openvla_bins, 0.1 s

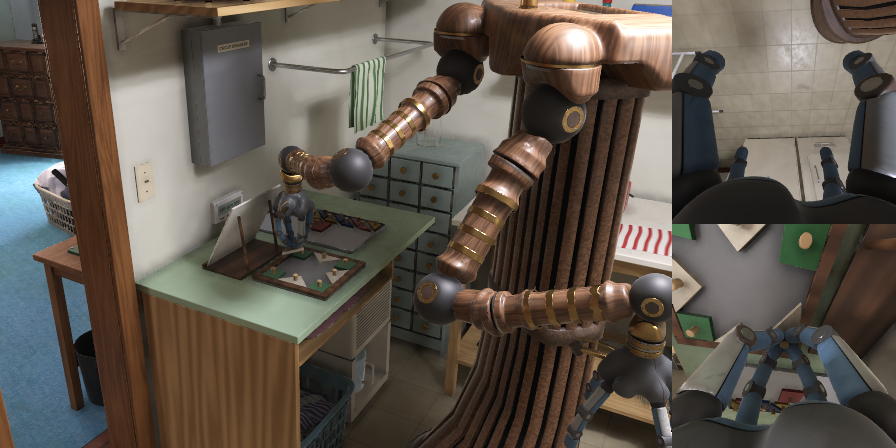R -133 56 2099, 0 89 45, -46 -40 79, 9, tips 0 -14 178, 15 0 178, 1 15 178, -13 0 179. L 533 383 1204, -1 92 40, -23 -39 89, 195, tips 0 110 179, 110 0 179, 0 -110 179, -110 0 179. Base. Camera 959, 1 -92 -39

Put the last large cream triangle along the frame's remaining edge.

124 132 124 129 136 130 0 128 128 128 128 128 128 128 128 128 127 127 128 128 128 128 128 128 128 255 128 128 128 128 128 128 128 128 128 128 128 128 128 128 128
